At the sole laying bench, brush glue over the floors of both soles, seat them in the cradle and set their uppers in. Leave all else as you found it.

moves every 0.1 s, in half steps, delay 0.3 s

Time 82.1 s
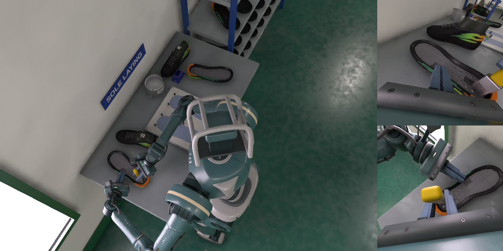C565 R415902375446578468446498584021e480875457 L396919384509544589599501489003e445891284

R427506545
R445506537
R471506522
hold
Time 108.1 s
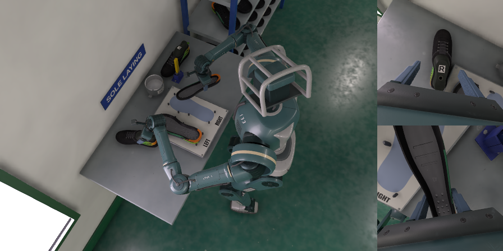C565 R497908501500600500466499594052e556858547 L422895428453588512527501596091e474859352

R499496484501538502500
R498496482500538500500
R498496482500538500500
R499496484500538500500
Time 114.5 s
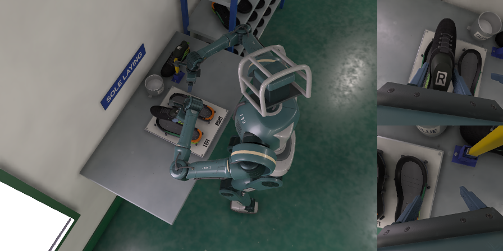C565 R478903508483599498498502600091e553855547 L469891452456587520543501590053e473859371

R480488574497466509500 L520494508e495478511
R482488573497466509500 Le498490504
R482488570497464509500
R482488570494464509500
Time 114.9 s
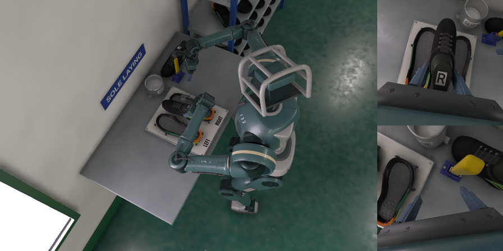C565 R473900525477597490470502595091e559851550 L480891456457587522548501588053e472853376

R482486573494464509500
R482488570494464509500
R482488570494464509500
R482488570496466508500
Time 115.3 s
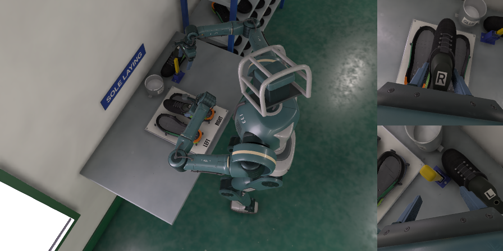C565 R470898538474595482450503586091e559850550 L480891456457587522548501588053e472853376

R484488569497468509500
R487488559496472508500
R491492544497478507500
R493494529498484504500
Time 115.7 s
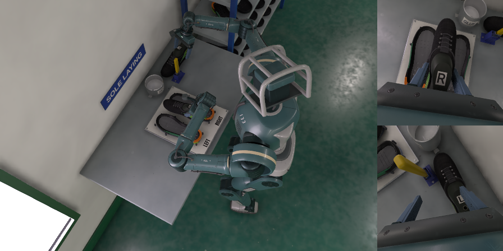C565 R466895555474592470428502569091e552850548 L480891456457587522547501588053e472853376

R496498515
R499500506
hold
hold
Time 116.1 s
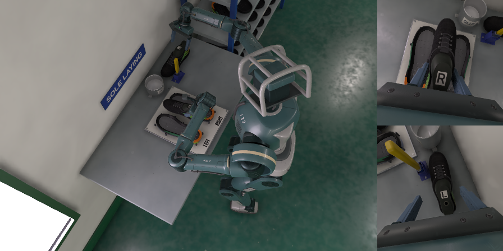C565 R464893562475590465420501560091e544849546 L480891456457587522548501588053e472853376

R497518495 L509502513
R493538493503500501493 L516506528
R492552491 L525512548500498500500
R493552493 L530518559
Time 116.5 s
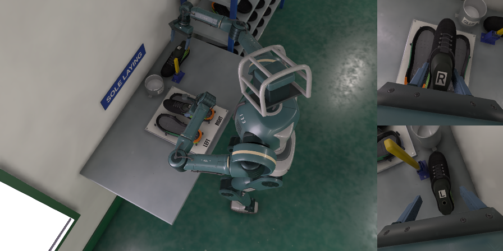C565 R464895562475590465420501560091e544849546 L481891457457587522547501588053e473853377

R493552493 L534524561502498499500
R496548493 L531528556503498501500
R498542497 L520532537
R499534498 L512534518
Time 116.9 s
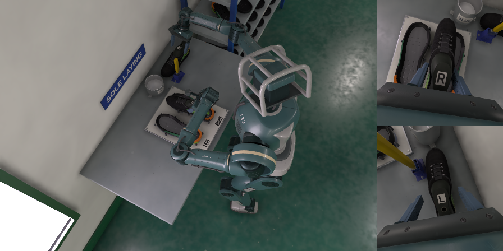C565 R462904560475591466420500560084e543853544 L486894467457588521546501589053e476856389

R499520498 L503538505
R498508497500500500460 L501538502
R500500500500500500460 L501532497
R500500500500500500460 L501520497
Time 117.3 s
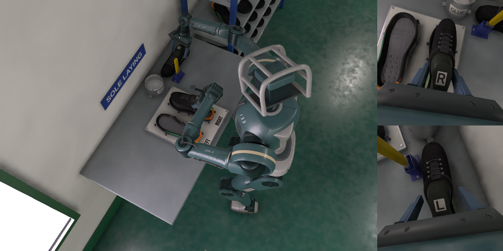C565 R462913559475591466420500560084e542856543 L489902473457588522546500589053e480859394

R500500500500502500460 L502508499
R500500500500502500490 L502508499
R500500500500500500490
R500502500500500500490
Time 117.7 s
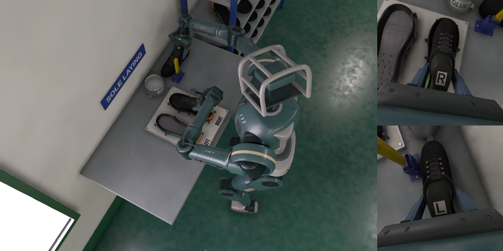C565 R461913559475591466420500560059e541856542 L489907473457587522546500589053e480861393

R500500500500500500490
R500502500500500500490
R500502500500500500490
R500502500500500500490
